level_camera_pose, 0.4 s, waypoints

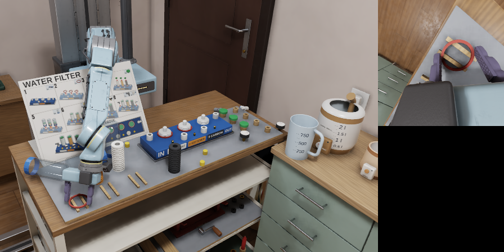R -262 752 813, -7 91 -42, -99 -1 15, 58. Base. Camera 1584, 3 51 86, 100 -5 0
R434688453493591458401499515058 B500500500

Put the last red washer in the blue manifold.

R435678454493590458401499515048
